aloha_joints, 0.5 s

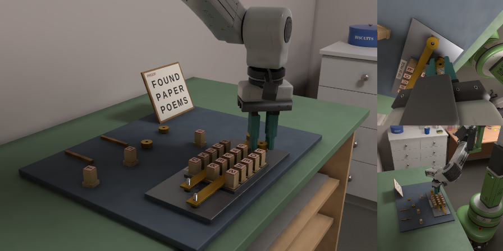R joints -48 86 132 129 -57 -61 -34, 557 -24 55, -1 0 -100, -84 -55 1, 22. Torso joints 504. Base. Camera 335 718 385, 43 -83 -36, -89 -46 0
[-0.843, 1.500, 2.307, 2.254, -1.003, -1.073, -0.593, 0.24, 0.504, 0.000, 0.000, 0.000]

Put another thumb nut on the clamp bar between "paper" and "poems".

[-0.703, 1.605, 2.399, 2.266, -0.984, -0.942, 0.368, 0.00, 0.502, 0.000, 0.000, 0.000]
